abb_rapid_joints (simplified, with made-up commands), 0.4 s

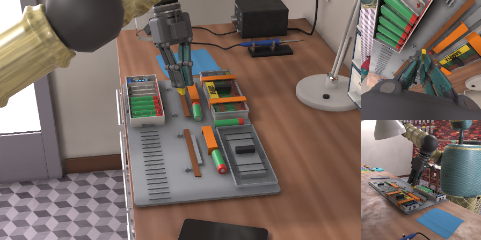R joints 121 -1 72 87 -70 -94 -35, 683 198 89, 16 -34 -93, 91 42 0, 9. Torso joints 493. Camera 618 -1033 713, 4 86 -51, 100 -6 -2
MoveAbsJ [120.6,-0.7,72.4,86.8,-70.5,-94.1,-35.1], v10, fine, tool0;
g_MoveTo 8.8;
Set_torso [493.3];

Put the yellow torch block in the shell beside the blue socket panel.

MoveAbsJ [120.7,-10.7,73.3,77.9,-62.8,-97.7,-20.5], v300, fine, tool0;
g_MoveTo 0.0;
Set_torso [492.1];
